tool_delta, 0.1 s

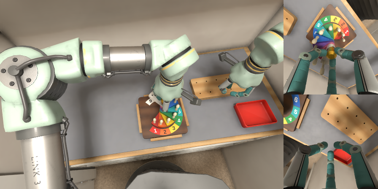R 307 514 258, 0 100 0, 98 0 21, 18, tips 0 -17 147, 15 9 147, -15 8 146. L 61 492 213, 0 100 0, -17 0 -98, 22, tips 0 19 146, 11 -13 145, -20 -6 146. Base. Camera 683, -5 90 43, 100 5 0

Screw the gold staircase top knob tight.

R500500500500500500501t500500499i500500500m500500500 L498500499500500509485t500477488i481522483m533509481 B500500500
